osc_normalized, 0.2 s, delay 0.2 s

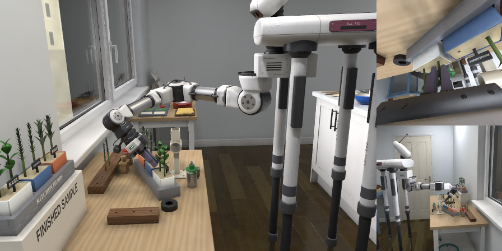R 617 148 108, -64 -5 -77, 8 -100 0, 9. Base. Camera 320 1207 539, 15 -96 -25, -99 -15 -3

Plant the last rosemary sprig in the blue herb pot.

[0.238, -0.076, 0.091, 0.002, -0.015, -0.277, 0.64, 0.000, 0.000, 0.000]
